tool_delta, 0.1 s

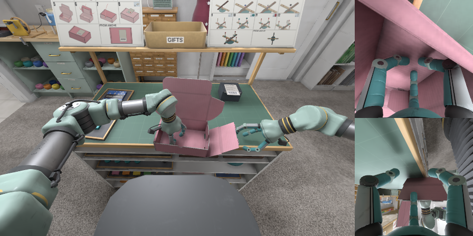R 293 486 345, -62 75 21, -63 -32 -70, 70, tips 0 -43 147, 37 21 147, -37 21 147. L -13 533 382, 14 99 7, -80 7 60, 29, tips 0 18 140, 16 -9 141, -26 -15 146. Base. Head 0 46. Camera 545, 0 72 69, 100 0 0

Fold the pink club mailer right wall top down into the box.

R455537515503503497507t500496500i503502500m495503500 L505500516502501500516t500512506i510494505m500500500 B500500500 E500500
